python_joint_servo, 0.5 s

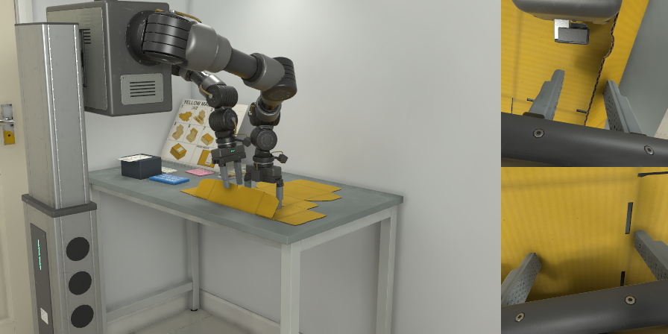R joints 75 1 -117 65 -59 -3 143, 532 -68 15, 1 0 -100, 23 -97 0, 110. L joints 83 7 -120 89 -49 -9 84, 494 43 65, 6 -15 -99, -100 -7 -5, 47. Torso joints 826. Base. Camera -687 -1454 525, 63 75 -21, 77 -64 0
right.servo_j([1.308, 0.023, -2.042, 1.128, -1.031, -0.046, 2.498])
right.gripper.move(0.110)
left.servo_j([1.444, 0.130, -2.097, 1.549, -0.863, -0.149, 1.465])
left.gripper.move(0.047)
torso.move(0.826)
base.move(0.000, 0.000, 0.000)

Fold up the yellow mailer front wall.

right.servo_j([1.289, 0.010, -2.057, 1.088, -1.014, -0.033, 2.468])
left.servo_j([1.475, 0.230, -2.128, 1.768, -0.847, -0.320, 1.524])
left.gripper.move(0.052)
torso.move(0.824)
